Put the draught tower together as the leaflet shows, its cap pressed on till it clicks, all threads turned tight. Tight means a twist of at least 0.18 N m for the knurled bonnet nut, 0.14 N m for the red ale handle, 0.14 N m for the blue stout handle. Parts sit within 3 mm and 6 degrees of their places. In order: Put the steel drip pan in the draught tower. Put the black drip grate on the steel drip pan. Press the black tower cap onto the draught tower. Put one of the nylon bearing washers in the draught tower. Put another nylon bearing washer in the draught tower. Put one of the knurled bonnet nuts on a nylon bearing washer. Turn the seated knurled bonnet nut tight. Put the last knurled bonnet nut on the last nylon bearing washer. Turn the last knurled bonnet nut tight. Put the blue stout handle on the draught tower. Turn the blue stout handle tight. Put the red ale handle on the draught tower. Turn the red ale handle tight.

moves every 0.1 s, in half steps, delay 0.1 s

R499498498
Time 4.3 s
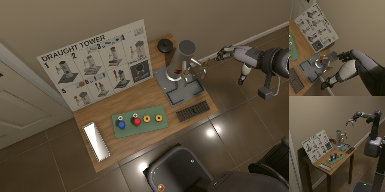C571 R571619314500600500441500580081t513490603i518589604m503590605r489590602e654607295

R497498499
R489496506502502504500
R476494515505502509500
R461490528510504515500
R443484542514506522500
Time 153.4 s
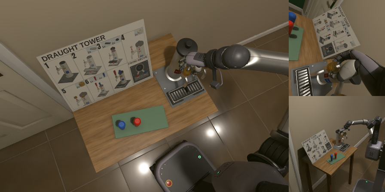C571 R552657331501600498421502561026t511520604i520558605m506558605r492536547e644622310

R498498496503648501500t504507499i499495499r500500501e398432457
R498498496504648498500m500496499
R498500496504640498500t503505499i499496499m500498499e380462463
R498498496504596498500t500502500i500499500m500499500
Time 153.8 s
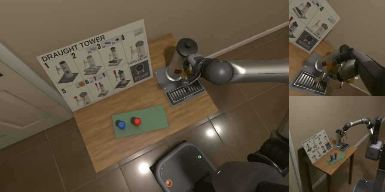C571 R552657331499600499492501600026t512520605i520558606m505558606r492536547e630610303

R498498496502540499500t499499500i500501500m500501500r500500499
R500498496500468500500t500498500i500502500m500502500
R501498497499412498500t500497500i500503500m500504500
R501498497500378500500t500496500i500504500m500505500e603538535
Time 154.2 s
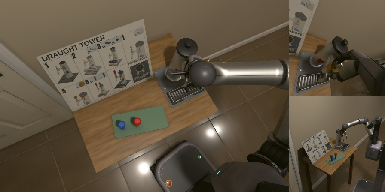C571 R551657331500600500527500596029t511518605i520560606m505559606r492536547e621607300

R501498497500364500500t501495500i500506500m500507500r500499504
R499498498501362502500i500504500m500504500r500497505
R499498498501360502500t501498500r500498506e585576540
R499498498501360502500m500500499r500499505
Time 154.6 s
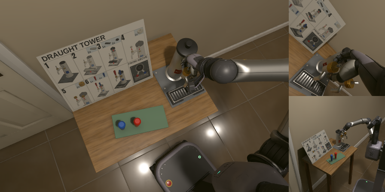C571 R552657330500600499456501590040t512514605i520565606m505566606r492535549e638614306

R500498500501360502500r500500504
R500498500501360502500e511570537
R498498501501360502500
R498498501501360502500
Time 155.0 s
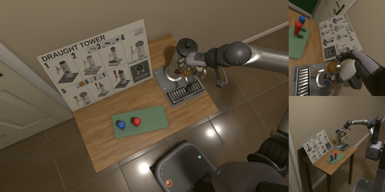C571 R552657330501600499405501532040t512513605i520566606m505566605r492534555e646626312

R497498499501366502500t500505500i500495500m500496500
R498498496499398503500i500494500m500495500
R498500496499436503500t500505500i500494500
R499500498501476502500t500505500i500495500m500495500
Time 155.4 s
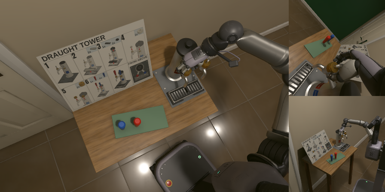C571 R552657331501600500409501459034t512516605i520562606m505563605r492534555e638633317

R501500497500510500500t500501500i500498500m501500500e508508502
R499498498502556499500t500505499i500497499m500499500
R499498498501598497500t501510498i499495499m500497499r500500498
R499498498502626499500t501507498i499496499m500498499
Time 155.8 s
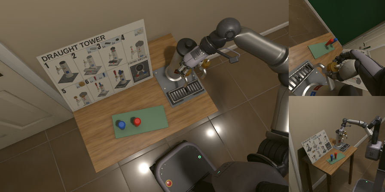C571 R552657331500600500409500458029t512518605i520558606m506561605r492534555e637634318

R500498496501638502500t502508498i499494499m500496499r500500497e549454464
R498498496501642502500t502508498i499493498m500496499
R498498496499644503500t502510498i499492498m500495499r500500498e496436463
R498498496501644502500t502512498i499491498m500494499r500500498
